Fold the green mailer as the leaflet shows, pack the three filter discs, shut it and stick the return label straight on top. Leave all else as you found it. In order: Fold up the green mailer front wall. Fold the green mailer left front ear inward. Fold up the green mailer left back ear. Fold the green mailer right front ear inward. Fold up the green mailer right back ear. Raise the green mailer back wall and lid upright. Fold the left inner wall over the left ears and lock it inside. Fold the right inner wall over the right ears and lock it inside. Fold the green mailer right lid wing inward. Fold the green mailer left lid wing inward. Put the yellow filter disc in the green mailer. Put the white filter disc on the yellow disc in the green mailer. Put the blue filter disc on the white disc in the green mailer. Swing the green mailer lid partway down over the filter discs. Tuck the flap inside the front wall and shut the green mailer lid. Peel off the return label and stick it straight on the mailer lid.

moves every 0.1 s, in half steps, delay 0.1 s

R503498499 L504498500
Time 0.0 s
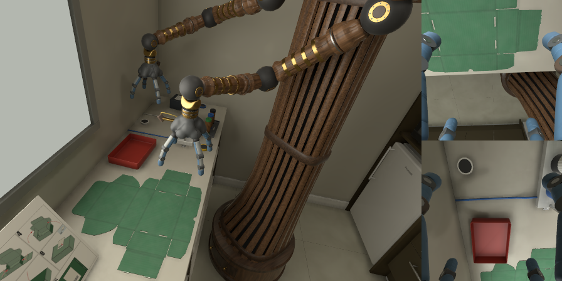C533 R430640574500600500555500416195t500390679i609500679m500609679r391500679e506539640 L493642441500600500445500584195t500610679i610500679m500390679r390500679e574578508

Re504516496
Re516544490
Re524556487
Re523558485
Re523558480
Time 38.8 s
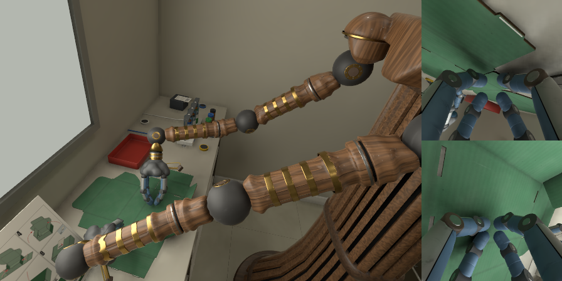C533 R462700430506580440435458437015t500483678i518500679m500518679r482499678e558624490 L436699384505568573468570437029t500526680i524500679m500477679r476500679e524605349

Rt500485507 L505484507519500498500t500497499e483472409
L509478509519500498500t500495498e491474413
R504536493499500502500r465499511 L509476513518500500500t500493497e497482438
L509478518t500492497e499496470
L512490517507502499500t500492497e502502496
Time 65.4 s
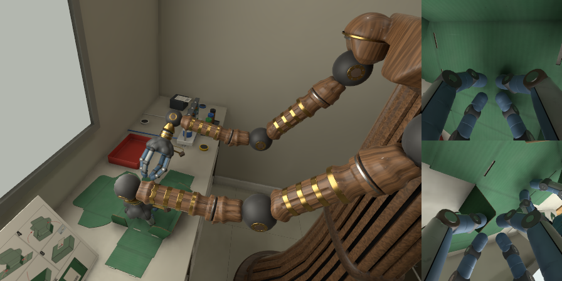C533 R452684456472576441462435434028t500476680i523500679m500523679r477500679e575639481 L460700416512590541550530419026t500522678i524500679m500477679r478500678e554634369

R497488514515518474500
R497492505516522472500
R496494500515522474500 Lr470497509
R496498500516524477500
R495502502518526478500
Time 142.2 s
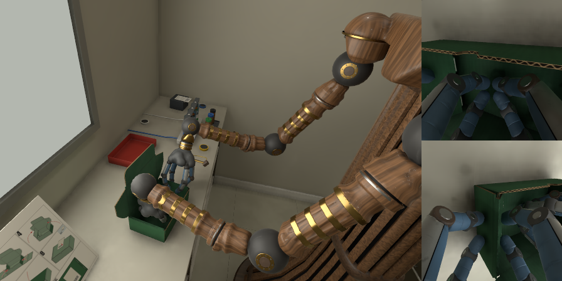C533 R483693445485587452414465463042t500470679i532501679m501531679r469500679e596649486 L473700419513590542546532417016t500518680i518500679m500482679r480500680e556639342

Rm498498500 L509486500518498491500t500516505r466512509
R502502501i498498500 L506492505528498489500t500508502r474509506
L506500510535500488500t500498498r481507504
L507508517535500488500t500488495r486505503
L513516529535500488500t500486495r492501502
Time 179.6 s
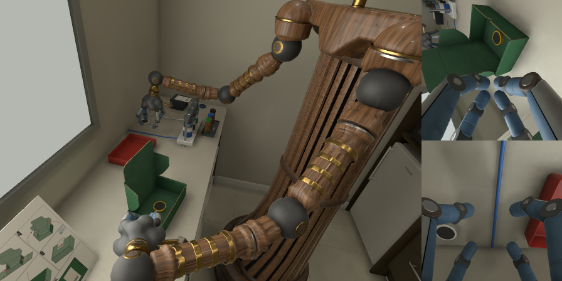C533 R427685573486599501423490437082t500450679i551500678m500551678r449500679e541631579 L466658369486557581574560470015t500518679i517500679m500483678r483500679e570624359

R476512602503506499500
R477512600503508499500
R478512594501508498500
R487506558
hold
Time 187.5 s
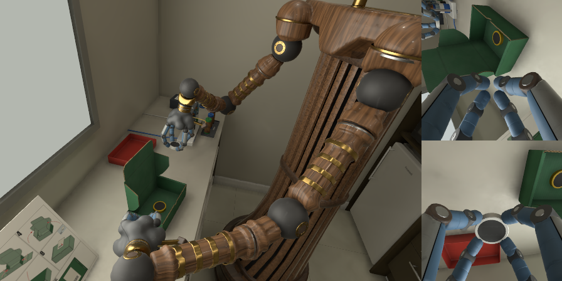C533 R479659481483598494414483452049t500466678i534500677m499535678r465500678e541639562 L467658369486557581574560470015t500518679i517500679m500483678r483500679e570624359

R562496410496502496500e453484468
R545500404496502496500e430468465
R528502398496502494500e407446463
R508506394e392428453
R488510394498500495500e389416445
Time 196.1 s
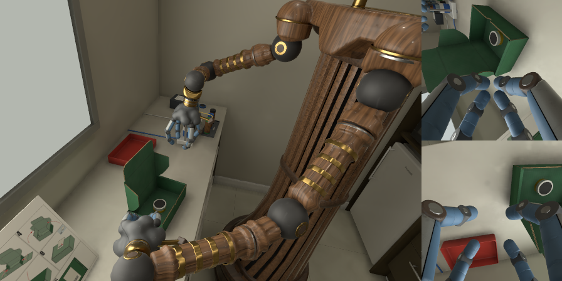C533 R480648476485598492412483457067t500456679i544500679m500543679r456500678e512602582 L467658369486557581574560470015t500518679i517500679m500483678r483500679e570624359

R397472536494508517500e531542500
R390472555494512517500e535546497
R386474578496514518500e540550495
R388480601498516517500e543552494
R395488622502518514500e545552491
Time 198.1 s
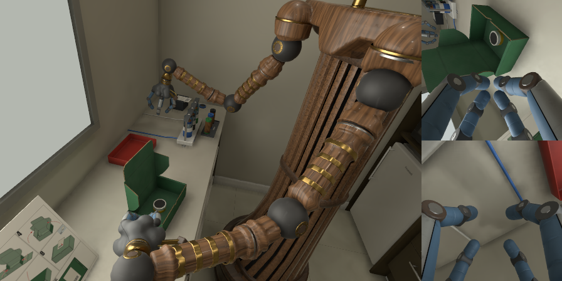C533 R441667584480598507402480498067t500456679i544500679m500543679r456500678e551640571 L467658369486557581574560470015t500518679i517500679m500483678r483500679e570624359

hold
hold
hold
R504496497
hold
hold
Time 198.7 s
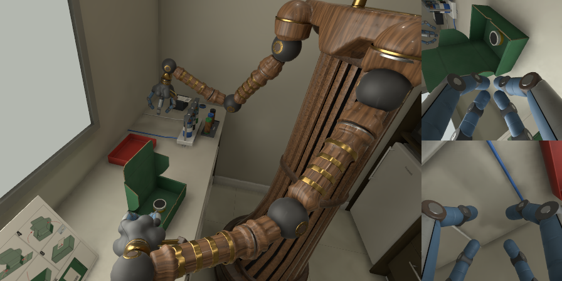C533 R441667583481598507402481498067t500456679i544500679m500543679r456500678e550640571 L466658369486557581574560470015t500518679i517500679m500483678r483500679e570624359

R514496540500510500500t500499500i501500500m500502500r498500500
R524492583500520500500t500493500i507500500m500507500r493500500
R530490602498522499500m500507500
R531490600498522499500
R529490599498522499500e506484534
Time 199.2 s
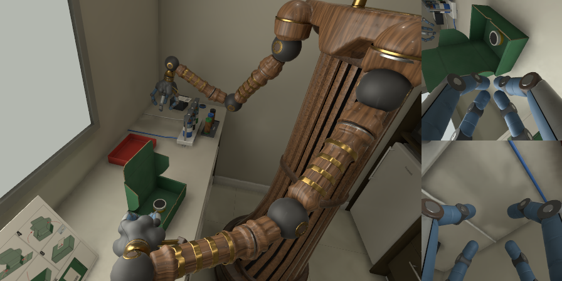C533 R446666600482598509402481511079t500450679i549500679m500549679r451500678e553638576 L467658369486557581574560470015t500518679i517500679m500483678r483500679e570624359

R527488598500522500500e505482536
R528490596500522500500e504482533
R533490596500522500500
R538490595498524499500
R542490592498524499500
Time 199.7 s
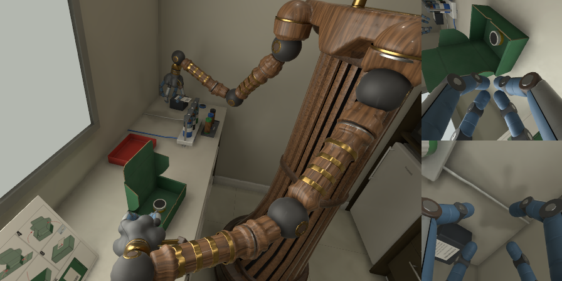C533 R453664625484598510406482529081t500449679i551500679m500550679r450500678e554635583 L466658369486557581574560470015t500518679i517500679m500483678r483500679e570624359

R547490590500522500500
R555492587500524500500
R560492581498524499500
R567492576498524499500e522490524
R576494567500524500500e529496519
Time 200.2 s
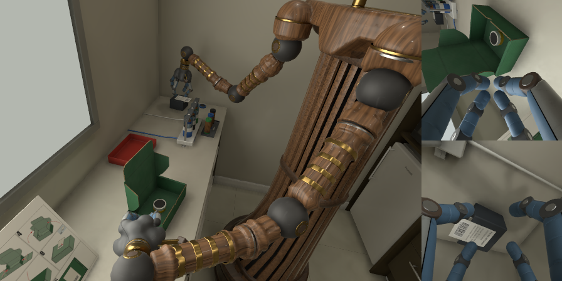C533 R468663652488599511416484552081t500449679i551500679m500551679r450500678e559631591 L467658369486557581574560470015t500518679i517500679m500483678r483500679e570624359

R584496559501524498500e532502511
R588500552499522497500
R590506549498522499500
R591518547498522499500
R586532542499522497500
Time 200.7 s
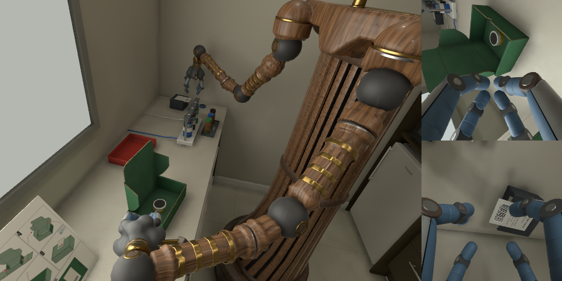C533 R489663666491599512428485568081t500449679i551500679m500551679r450500678e567633593 L467658369486557581574560470015t500518679i517500679m500483678r483500679e570623359

R573552538500518496500e508520479
R558570531500516496500e492522467
R542586523502514496500e494520471
R531584518502510496500
R520554510502506496500
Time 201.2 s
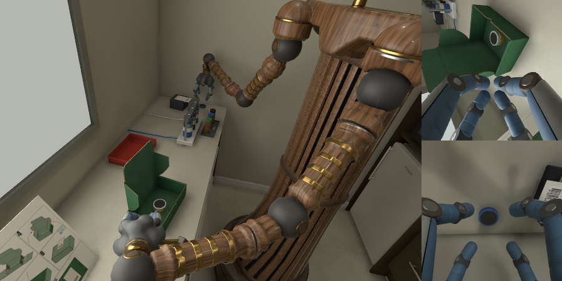C533 R507682676496599512441488580081t500449679i551500679m500551679r450500678e571638586 L466658369486557581574560470015t500518679i517500679m500483678r483500679e570624359

hold
R503498499
hold
R501500498t500502500i498500500m500498500r502500500
R501512507497500501500t500503499i496500499m500496499r503500499
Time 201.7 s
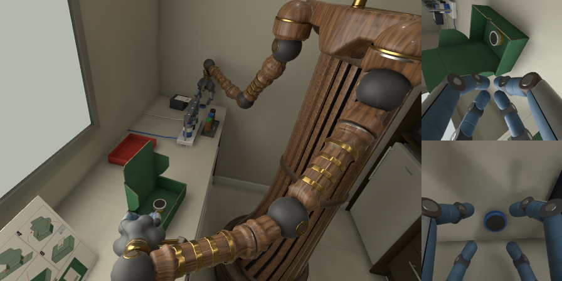C533 R509687677497599513442488581081t500449679i551500679m500550679r450500678e571638586 L467658369486557581574560470015t500518679i517500679m500483678r483500679e570624359

R500526518496500500500t500502500i498500500m500498500r501500500
R500530522496500500500t500503499i496500499m500496499r503500499
R499530520496500500500t500506499i492500498m500491498r508500498
R499530515496500500500t500499501i501500501m500501501r500500501
R500532513496500498500t500497501
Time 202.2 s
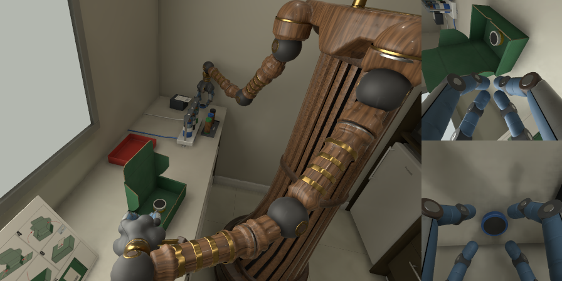C533 R509695682498600508442492581068t500455678i544500677m500543677r455500677e568634591 L466658369486557581574560470015t500518679i517500679m500483678r483500679e570624359

R500534509496500498500
R500532504496498498500i502500500
R502518501m500501500
hold
R503500499
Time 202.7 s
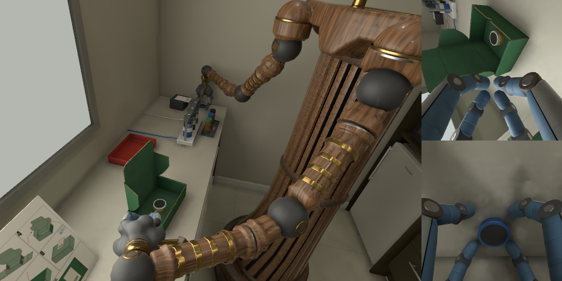C533 R508702684499600505441496581078t500451679i548500679m500548679r452500679e566632594 L467658369486557581574560470015t500518679i517500679m500483678r483500679e570624359

hold
Rt500503500i498500500m500496500r503500500
Rt500508500i492500500m500491500r509500500
Rt500512500i488500500m500487500r512500500
Rt500512500i488500500m500487500r512500500
Rt500512500i488500500m500487500r513500500
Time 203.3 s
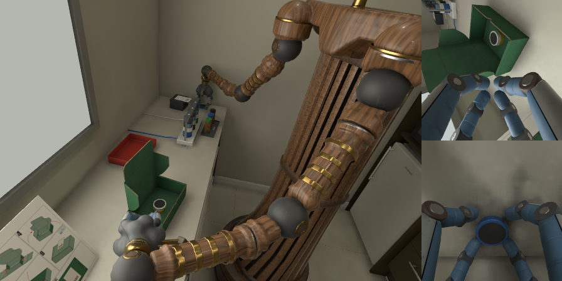C533 R508702684499600505441496581056t500462679i538500679m500537680r462500679e566632594 L467658369486557581574560470015t500518679i517500679m500483678r483500679e570624359

Rt500500499i499500500m500498499r502500499
Rt500501498i496500497m500495496r505500497
R503500499t500505496i491500494m500489493r510500494
R504496497t500508497i488500494m500486494r513500494
R504486496t500508497m500489496
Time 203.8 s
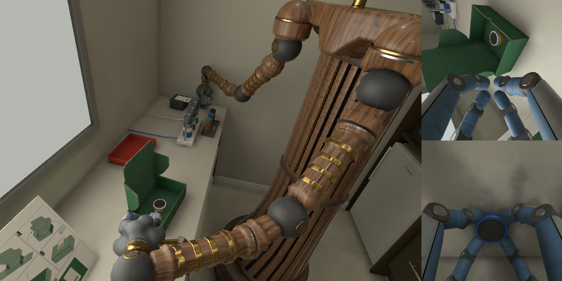C533 R508702684499600505441496581050t500464678i535499677m500533678r466500678e566632593 L466658369486557581574560470015t500518679i517500679m500483678r483500679e570624359

R507472490
R507460481
R506456474m499489495
R504452473
R503456475500500500500
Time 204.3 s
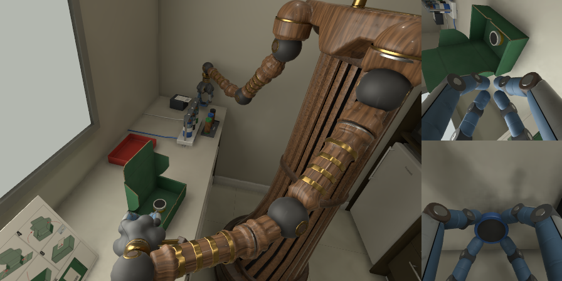C533 R509692679499600505441495581049t500464678i535499677m500533678r466500678e568635590 L467658369486557581574560470015t500518679i517500679m500483678r483500679e570624359

R502472483
hold
R503498499
hold
R502490496
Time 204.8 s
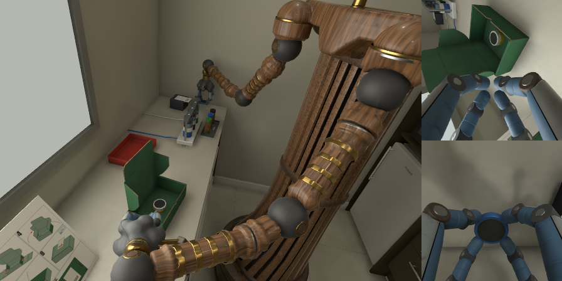C533 R509689677499600505441495581049t500464678i535499677m500533678r466500678e568636589 L466658369486557581574560470015t500518679i517500679m500483678r483500679e570624359

R497454483503496504500e507504495
R490418471508492506500e510508489
R478406463508486506500
R460414460506482505500
R435434464505478503500
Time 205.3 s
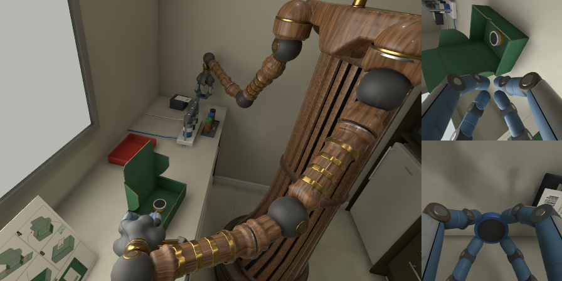C533 R504671670494599511434487574049t500464678i535499677m500533678r466500678e569638586 L467658369486557581574560470015t500518679i517500679m500483678r483500679e570623359

R417454466504474502500
R406472469504472502500
R404482468504470502500
R406488460504470502500e463480511
R411490449502470501500
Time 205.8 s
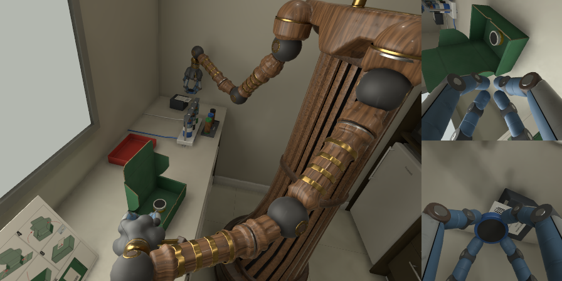C533 R478664661490599513417485554049t500464678i535499677m500533678r466500678e559632589 L466658369486557581574560470015t500518679i517500679m500483678r483500679e570624359

R420492436502468501500
R427494426502468501500
R436494417502470501500i490501496m499490496r512499495
R446494411502472501500
R455496406502472501500
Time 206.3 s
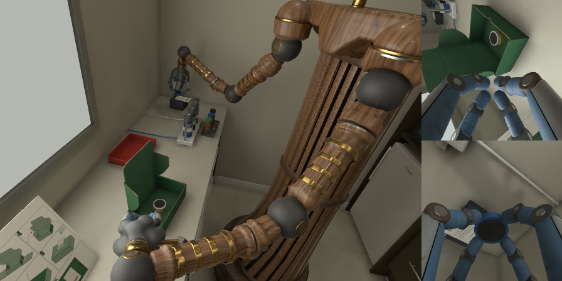C533 R459663643488599511406485531049t500464678i535499677m500533678r466499678e552631587 L466658369486557581574560470015t500518679i517500679m500483678r483500679e570624359

R458496404502472501500
R464498402500472500500e488508479
R466498401500474500500e490508479
R471496401500474500500
R473496397500474500500
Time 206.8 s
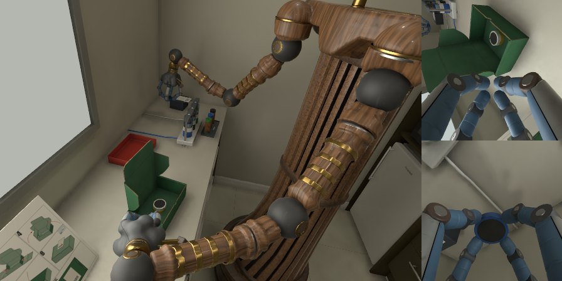C533 R447662614485598509401485503049t500464678i535500677m500533678r466499678e549635578 L467658369486557581574560470015t500518679i517500679m500483678r483500679e570624359

R475498396500474500500
R477498397500474500500
R480496396501474498500
R483496398501474498500
R484496396500474500500t500508496i490499496e485502481
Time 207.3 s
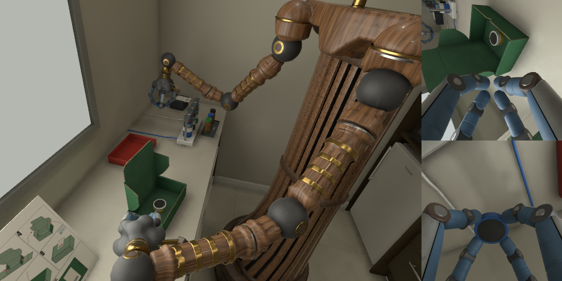C533 R440662586484598507403486478049t500464678i535500677m500533678r466499678e545638570 L466658369486557581574560470015t500518679i517500679m500483678r483500679e570624359

R487496395500474500500e485500481
R490496395501472498500e481500480
R492496394501472498500e478498476
R494496394500474500500e478498476
R496494395498472499500
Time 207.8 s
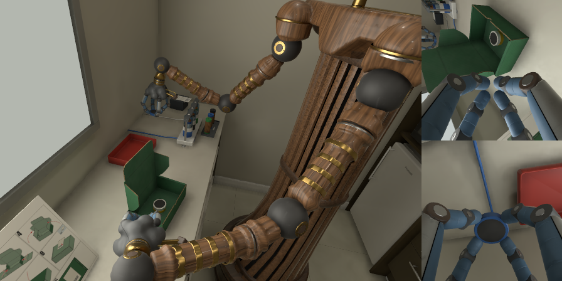C533 R436662557484599504412487454049t500464677i535499677m500533678r466499678e541638565 L466658369486557581574560470015t500518679i517500679m500483678r483500679e570624359

R499494394499472497500
R500494395501472498500
R503496394500472500500
R503494394500472500500
R503494394501472498500
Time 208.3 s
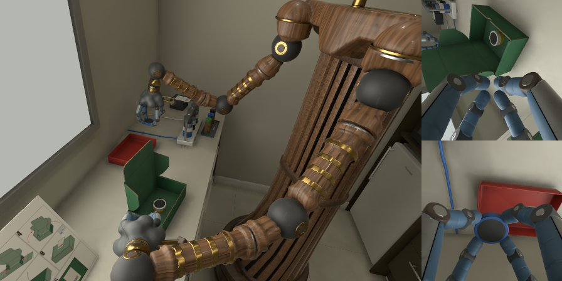C533 R435661528485599500427489432049t500464677i535499677m500533678r466499678e535638557 L467658369486557581574560470015t500518679i517500679m500483678r483500679e570624359

R503494394501472498500e464484478
R503494394500472500500e464482478
R504494406498474499500t500508497m500491497
R504496442498484499500
R503498481
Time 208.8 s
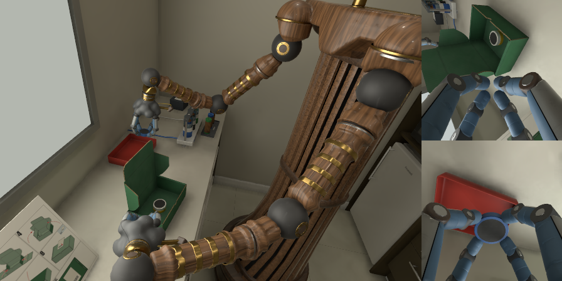C533 R435660503486599498444491417049t500465677i535499677m500534678r466499678e528634551 L466658369486557581574560470015t500518679i517500679m500483678r483500679e570624359

hold
R503498504
hold
hold
hold
R501500503
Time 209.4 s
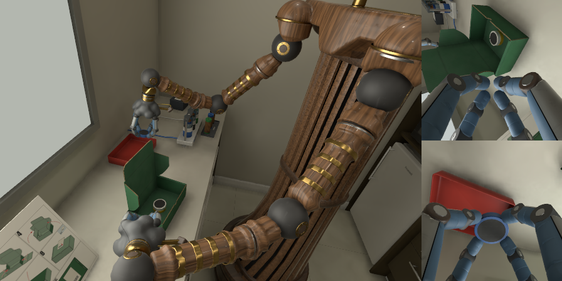C533 R435660503486599498444490417049t500465677i535499677m500534678r466499678e528634551 L467658369486557581574560470015t500518679i517500679m500483678r483500679e570624359

hold
hold
hold
B500502498
B500508493
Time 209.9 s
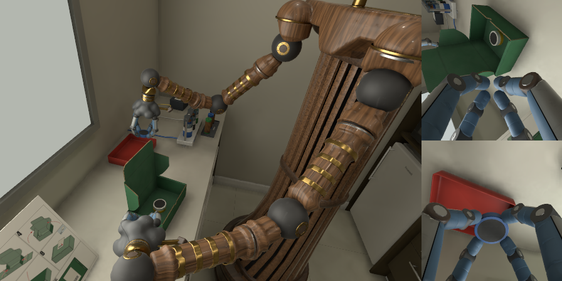C533 R435660503486599497444490418049t500465677i535499677m500534678r466499678e528634551 L467658369486557581574560470015t500518679i517500679m500483678r483500679e571624359

B499517486
B499526478
B499534471
B499541465
B499548460
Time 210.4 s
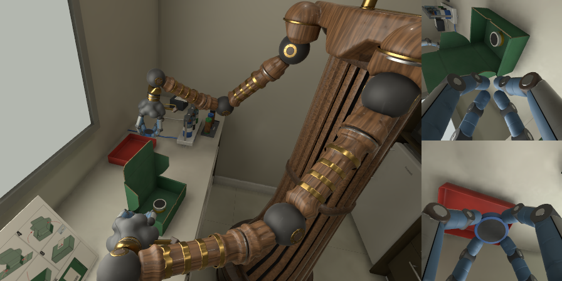C533 R442660506486599498438490422049t500465677i535499677m500534678r466499678e537634548 L463658370492557582572560465015t500518679i517500679m500483678r483500679e567624353

B499554454
B499559450
B499562447
B500564445
B500565444
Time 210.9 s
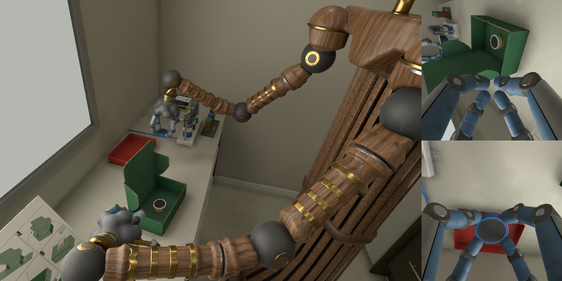C533 R460660510486599501425490435049t500465677i535499677m500534678r466499678e560634535 L456658373507557582564560452015t500518679i517500679m500483678r483500679e555624337

Rm498491496r513499494 B500566444
B500565445
B500562446
B499558449
B499554454
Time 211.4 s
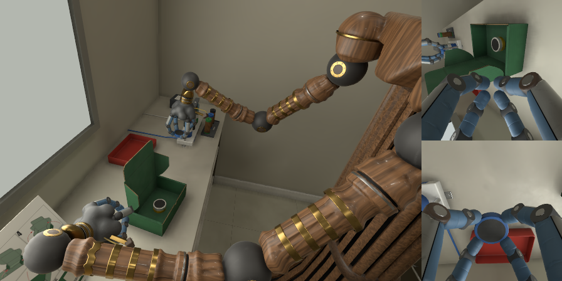C533 R481660511486599504413490452049t500464677i535499677m500533678r466499678e583634514 L447658377524557578552560440015t500518679i517500679m500483678r483500679e537624322

B499548459
B499541464
B499534470
B499526478
B499518485
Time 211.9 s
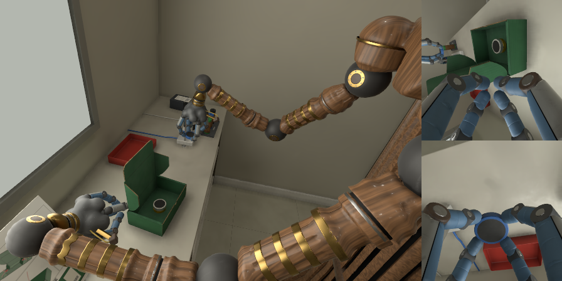C533 R495660509487599506407490465049t500464677i535499677m500533678r466499678e598634495 L442658381535557574543560433015t500518679i517500679m500483678r483500679e521624313

B499509492
hold
hold
hold
hold
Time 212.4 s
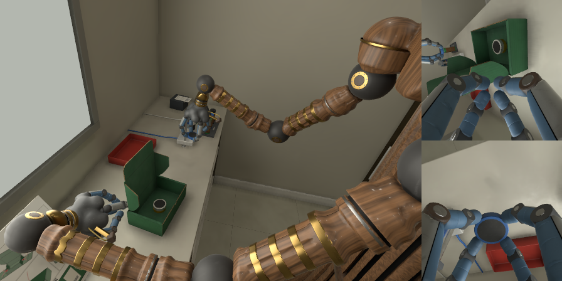C533 R496660509487599506406490466049t500464677i535499677m500533678r466499678e600634493 L442658383536557574542560432015t500518679i517500679m500483678r483500679e520624313

hold
R501496489
R502494454500496500500
R501494416499492497500
R499494397497492496500e481502484
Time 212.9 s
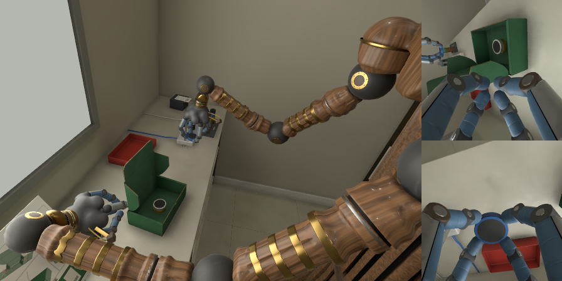C533 R496660500488599505407491464049t500464677i535499677m500533678r466499678e599636490 L442658382536557574542560432015t500518679i517500679m500483678r483500679e520624313

R499492394497492496500m500491497e482490505
R499492397497492496500e480482517
R499494399497492496500e475480514
R495496397497492496500e467482504
R491498397497492496500e462482497
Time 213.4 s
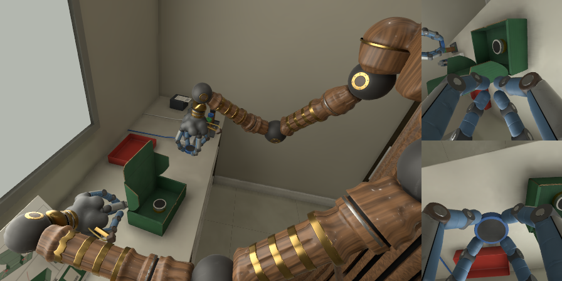C533 R495658471491599504410493457049t500465677i535499677m500534678r466499678e593633491 L442658382536557574542560432015t500518679i517500679m500483678r483500679e520624313

R487500395496494498500e454470506
R484502396496496498500e447454521
R480506401496496498500e438444525
R476510404495498497500e429436521
R471514405e423430511
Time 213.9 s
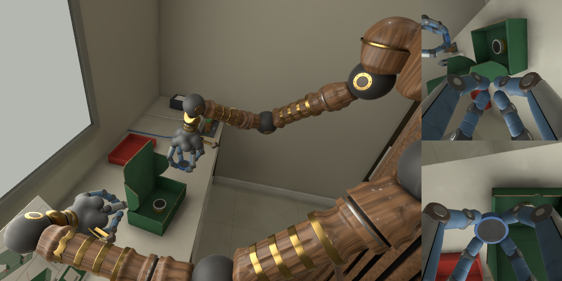C533 R489660443493600502411495454049t500465677i535499677m500534678r466499678e579621495 L442658382536557574542560432015t500518679i517500679m500483678r483500679e520624313

R462520410496500498500e419430496
R451532422497500496500e427452473
R441544439e439478452
R433558465498500499500e451488447
R432560489
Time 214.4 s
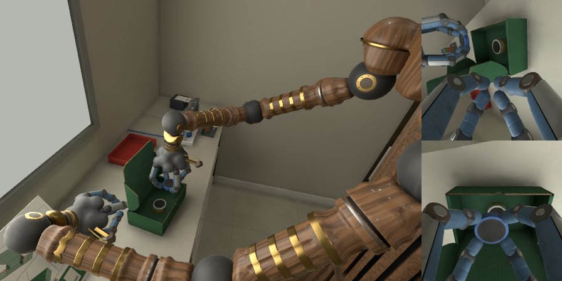C533 R475671425497600502411498454049t500465677i535499677m500534678r466499678e560610487 L442658382536557574542560432015t500518679i517500679m500483678r483500679e520624313

R457538501
hold
hold
R504498502501500503500
hold
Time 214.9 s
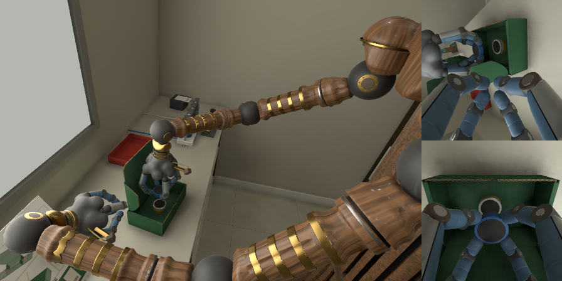C533 R469676424496600501411497454049t500465677i535499677m500534678r466499678e558610484 L442658382536557574542560432015t500518679i517500679m500483678r483500679e520624313

R501502503
R502522505m498491497
R502542505
R502552505
R503552504
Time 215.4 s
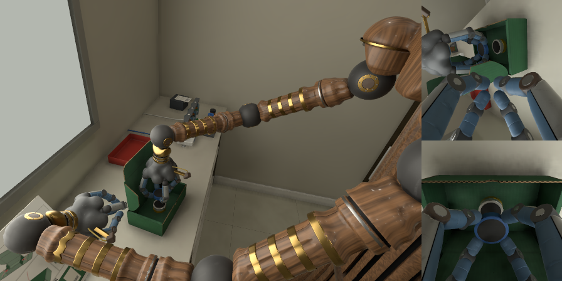C533 R469684425496600502411497454049t500465677i535499677m500534678r466499678e559612482 L442658382536557574542560432015t500518679i517500679m500483678r483500679e520624313

R504552500
R504548502e499508488
R502528501
R502508501
hold
